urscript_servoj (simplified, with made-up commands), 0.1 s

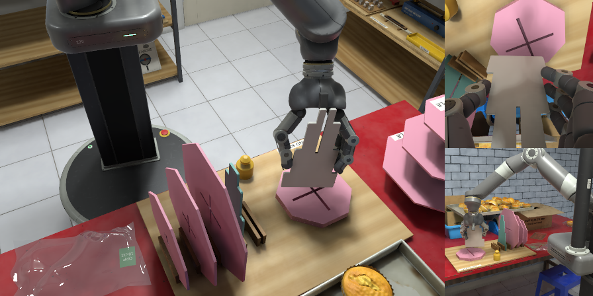R joints -33 46 19 87 -73 54 -2, 620 424 155, 49 -9 -87, 25 97 4, 88, tips 0 -59 176, 30 44 178, 0 53 178, -30 44 178. Torso joints 747. Camera 1103 87 789, -65 18 -74, 26 97 0
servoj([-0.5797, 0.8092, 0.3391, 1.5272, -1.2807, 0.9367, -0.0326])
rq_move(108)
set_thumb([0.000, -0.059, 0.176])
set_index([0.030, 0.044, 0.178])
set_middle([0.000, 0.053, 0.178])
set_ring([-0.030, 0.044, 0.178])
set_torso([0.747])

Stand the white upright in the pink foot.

servoj([-0.5395, 0.8006, 0.3853, 1.5720, -1.3240, 0.8406, -0.0885])
rq_move(133)
set_thumb([0.000, -0.055, 0.176])
set_middle([0.000, 0.046, 0.178])
